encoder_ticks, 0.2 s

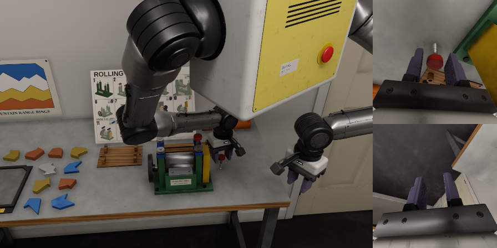R joints -57 27 -56 134 -33 -81 146, -92 -102 189, -1 0 -100, 100 5 -1, 32. L joints 34 1 -102 84 34 -77 80, 229 -105 58, 0 -1 -100, 28 96 -1, 41. Torso joints 703. Base. Camera -422 521 830, 66 -48 -57, -59 -81 -1
1399,2358,1415,3571,1668,1123,3708,32,2438,2055,885,3000,2437,1171,2957,41,703,0,0,2048

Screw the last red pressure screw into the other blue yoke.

1399,2358,1415,3571,1668,1123,3708,32,2438,2055,885,3000,2437,1171,2957,1,703,0,0,2048
